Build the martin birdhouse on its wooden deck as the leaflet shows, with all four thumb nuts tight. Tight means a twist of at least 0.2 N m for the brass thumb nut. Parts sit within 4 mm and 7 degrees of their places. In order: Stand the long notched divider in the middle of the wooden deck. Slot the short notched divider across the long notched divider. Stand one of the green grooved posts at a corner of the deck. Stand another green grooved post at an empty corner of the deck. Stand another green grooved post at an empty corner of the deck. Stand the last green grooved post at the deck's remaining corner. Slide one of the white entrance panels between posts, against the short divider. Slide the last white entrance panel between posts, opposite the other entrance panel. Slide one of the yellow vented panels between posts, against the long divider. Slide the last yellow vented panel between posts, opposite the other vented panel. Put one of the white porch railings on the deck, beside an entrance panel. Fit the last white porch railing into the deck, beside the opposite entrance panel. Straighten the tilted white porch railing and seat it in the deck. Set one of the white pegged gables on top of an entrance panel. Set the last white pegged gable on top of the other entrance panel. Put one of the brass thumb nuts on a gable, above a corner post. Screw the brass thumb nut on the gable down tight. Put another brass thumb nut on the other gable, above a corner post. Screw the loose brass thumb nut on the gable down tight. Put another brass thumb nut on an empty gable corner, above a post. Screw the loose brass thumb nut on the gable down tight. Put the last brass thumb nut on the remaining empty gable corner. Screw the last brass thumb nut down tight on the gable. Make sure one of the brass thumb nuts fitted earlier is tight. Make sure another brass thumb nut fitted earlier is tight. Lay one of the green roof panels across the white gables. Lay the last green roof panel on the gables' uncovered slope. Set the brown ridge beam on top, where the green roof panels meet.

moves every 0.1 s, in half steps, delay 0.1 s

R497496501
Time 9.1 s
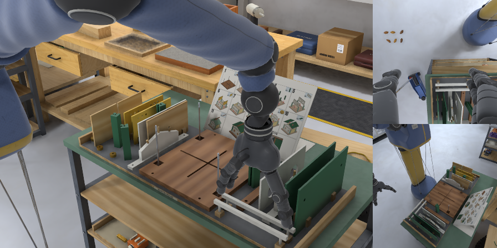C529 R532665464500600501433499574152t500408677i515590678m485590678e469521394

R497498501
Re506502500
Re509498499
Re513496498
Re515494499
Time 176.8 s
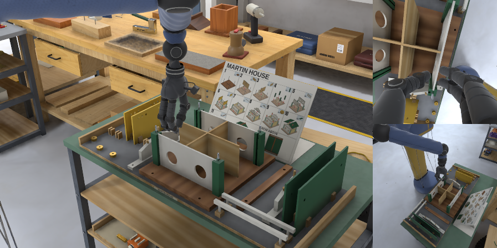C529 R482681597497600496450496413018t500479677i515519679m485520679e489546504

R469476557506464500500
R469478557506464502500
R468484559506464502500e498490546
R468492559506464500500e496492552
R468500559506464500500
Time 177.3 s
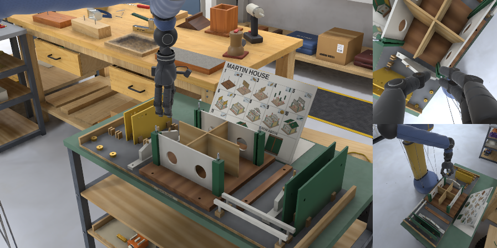C529 R474677613497600501483500401018t500479677i515519679m485520679e489542517

R469508557506464500500
R469512557506464500500
R467514556506464500500
R467516556506464500500
R467518558506464500500e493510550
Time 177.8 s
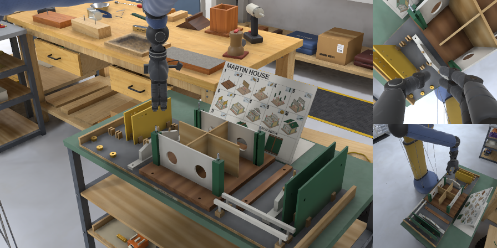C529 R466680630496600504518505402018t500479677i515519679m485520679e487545532

R468518559508464501500e491512550
R471518558508464501500e488514551
R470518555506464500500e488512553
R468516559506464500500
R469520557506464500500
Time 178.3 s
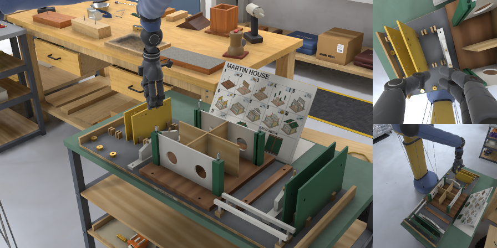C529 R458686646493599508551510415018t500479677i515519679m485520679e483547548

R470522555506466500500
R474522548506470500500
R478524539506476500500
R486522522504486499500
R493516508
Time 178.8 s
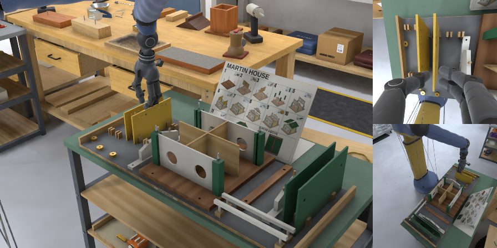C529 R452693659490599509573514433018t500479677i515519679m485520679e479551559

R497508501
R498504499
hold
hold
hold
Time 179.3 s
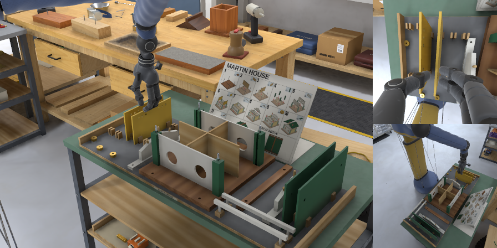C529 R452696660490599510573514433018t500479677i515519679m485520679e479552559

R497504501
R497512501
R498524499
R498534499
R497530501
R497518501
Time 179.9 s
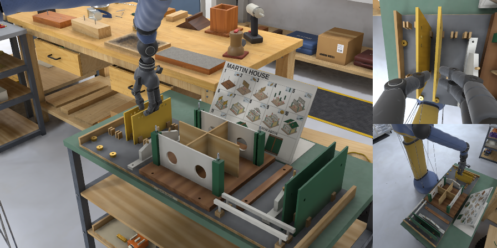C529 R452702660489599510573514433018t500479677i515519679m485520679e479557561

hold
hold
hold
Rt500505500i500495500m500495500
Rt500506500i500494500m500494500
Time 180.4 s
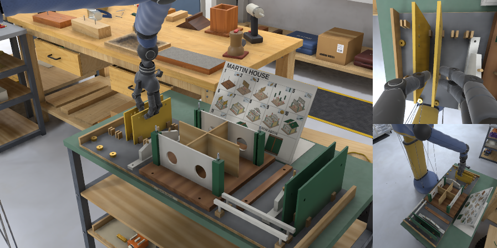C529 R452704660490599510573514433018t500479677i515519679m485520679e479558561

Rt500506500i500494500m500494500
Rt500506500i500494500m500494500
Rt500506500i500494500m500494500
Rt500503499i500494499m500494499
Rt500506497i500494497m500495497
